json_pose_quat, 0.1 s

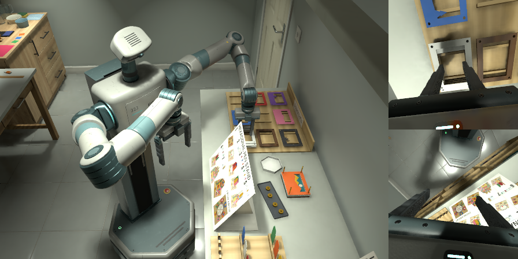R 359 -45 337, 0 0 -100, 0 100 0, 128. L 317 497 51, 1 0 -100, 71 71 0, 51. Base. Camera 1036 -586 1227, -54 52 -67, 71 71 -3
{"right": {"position": [0.359, -0.045, 0.337], "rotation": [0.001, 0.000, -1.000, 0.001], "gripper": 0.128}, "left": {"position": [0.317, 0.497, 0.051], "rotation": [0.003, 0.383, 0.924, 0.000], "gripper": 0.051}, "base": [0.000, 0.000, 0.000]}

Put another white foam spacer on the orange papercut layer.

{"right": {"position": [0.359, -0.045, 0.336], "rotation": [0.001, 0.000, -1.000, 0.000]}, "left": {"position": [0.317, 0.497, 0.055], "gripper": 0.054}}
